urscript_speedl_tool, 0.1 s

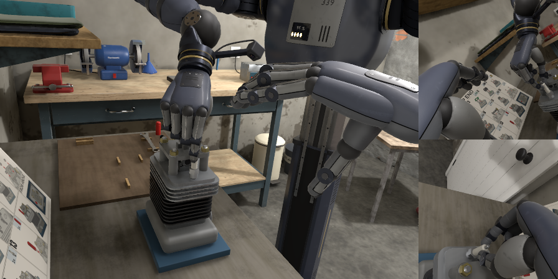R -9 218 491, 0 100 -5, -10 -5 -99, 0, tips 14 38 123, 17 57 125, 6 45 63, -10 42 57, -22 41 52. L 90 121 319, -51 76 40, 60 65 -47, 96, tips 15 12 123, 21 -106 124, 4 -107 125, -13 -107 121, -28 -103 103. Base. Camera 1286, 3 36 93, 100 -7 0

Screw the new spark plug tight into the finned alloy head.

speedl(in_tool([0.000, 0.000, 0.000, 0.00, -0.10, 2.01]), a=5) # right
rq_move(255) # right
set_thumb([0.000, 0.000, 0.000]) # right
set_index([0.000, 0.000, 0.000]) # right
set_middle([0.000, 0.000, 0.000]) # right
set_ring([0.000, 0.000, 0.000]) # right
set_little([0.000, 0.000, 0.000]) # right
speedl(in_tool([0.000, 0.000, 0.000, 0.00, 0.00, 0.00]), a=5) # left
rq_move(0) # left
set_thumb([0.000, 0.000, 0.000]) # left
set_index([0.000, 0.000, 0.000]) # left
set_middle([0.000, 0.000, 0.000]) # left
set_ring([0.000, 0.000, 0.000]) # left
set_little([0.000, 0.000, 0.000]) # left
set_base([0.000, 0.000, 0.00])
